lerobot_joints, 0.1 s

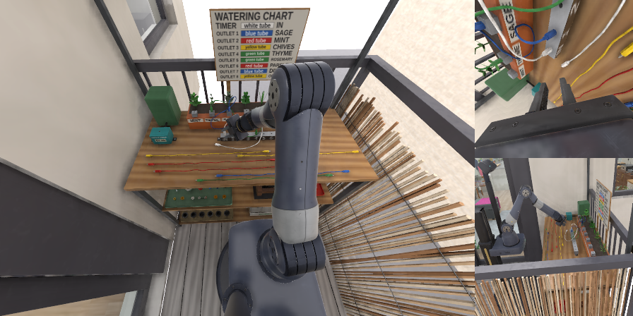R joints -7 42 91 66 37 3, 586 184 119, 36 59 -72, -61 -43 -67, 26. Torso joints 530. Base. Camera 13 150 697, 58 -3 -81, -4 -100 0
{"j1.pos": -6.6, "j2.pos": 41.6, "j3.pos": 90.7, "j4.pos": 66.1, "j5.pos": 36.7, "j6.pos": 3.4, "grip.pos": 24, "t1.pos": 530.0, "forward.pos": 0.0, "left.pos": 0.0, "turn_left.pos": 0.0}

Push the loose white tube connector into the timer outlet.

{"j1.pos": -6.2, "j2.pos": 44.5, "j3.pos": 88.8, "j4.pos": 66.8, "j5.pos": 38.9, "j6.pos": 25.5, "grip.pos": 24, "t1.pos": 530.0, "forward.pos": 0.1, "left.pos": -0.1, "turn_left.pos": 0.0}
